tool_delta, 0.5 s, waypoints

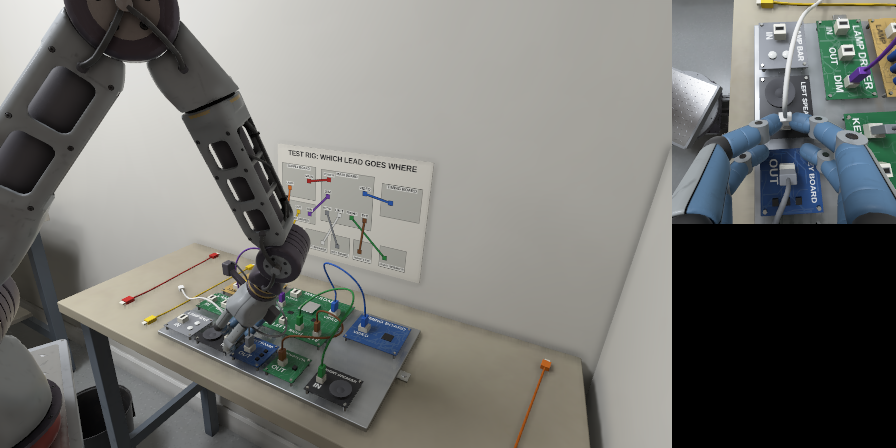R -189 479 636, -45 85 28, 50 -2 86, 6, tips 18 -9 145, 18 13 145, -18 24 147, -18 -25 147. Base. Camera 531, 1 35 94, 100 -3 0

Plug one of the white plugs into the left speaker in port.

R494499504500484500495t500534476i500452463m500500500r500500500 B500500500
